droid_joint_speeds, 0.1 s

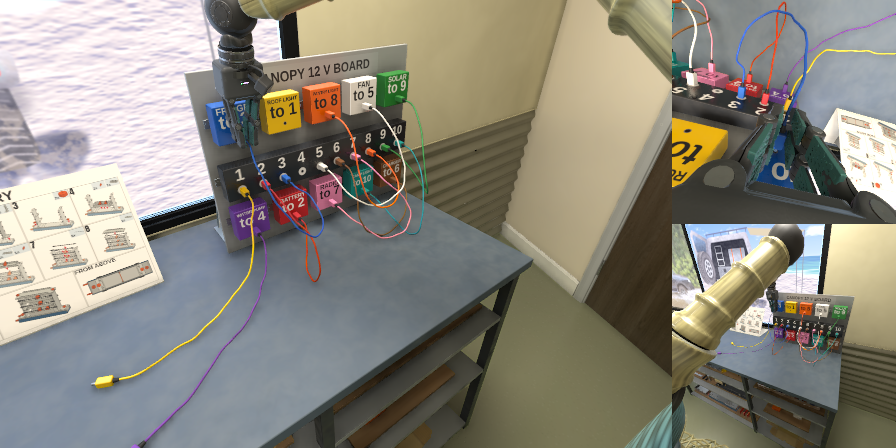R joints 128 24 43 80 -56 -65 44, 909 -169 1192, 18 -2 -98, 12 99 1, 14. Torso joints 706. Camera 230 162 1439, 64 -54 -55, -66 -75 -3

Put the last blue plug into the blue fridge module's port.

[-0.06, -0.05, 0.00, -0.14, 0.00, 0.02, -0.06, 1.00, -0.001]
